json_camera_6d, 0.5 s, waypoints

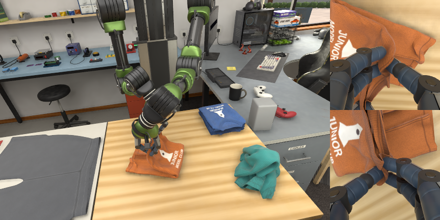R -36 88 815, 3 90 45, -93 -14 33, 0, tips 0 -9 146, 12 4 146, -12 5 148. L -59 153 717, 7 76 65, -99 10 -2, 0, tips 0 5 146, 12 -7 147, -12 -6 148. Base. Camera 632, -7 -83 -55
{"right": {"position": [-0.036, 0.088, 0.815], "rotation": [-0.355, 0.424, -0.833, -0.934, -0.137, 0.329], "gripper": 0.000, "thumb": [0.000, -0.009, 0.146], "index": [0.012, 0.004, 0.146], "middle": [-0.012, 0.005, 0.148]}, "left": {"position": [-0.059, 0.153, 0.717], "rotation": [0.081, 0.641, -0.764, -0.995, 0.102, -0.020], "gripper": 0.000, "thumb": [0.000, 0.005, 0.146], "index": [0.012, -0.007, 0.147], "middle": [-0.012, -0.006, 0.148]}, "base": [0.000, 0.000, 0.000]}

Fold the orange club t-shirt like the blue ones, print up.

{"right": {"position": [-0.009, 0.063, 0.792], "rotation": [-0.345, 0.427, -0.836, -0.938, -0.133, 0.319], "gripper": 0.000, "thumb": [0.000, 0.019, 0.129], "index": [0.012, -0.015, 0.135], "middle": [-0.012, -0.019, 0.134]}, "left": {"position": [-0.031, 0.127, 0.694], "rotation": [0.122, 0.639, -0.759, -0.992, 0.112, -0.065], "gripper": 0.000, "thumb": [0.000, -0.023, 0.129], "index": [0.012, 0.016, 0.136], "middle": [-0.012, 0.018, 0.135]}, "base": [0.000, 0.000, 0.000]}
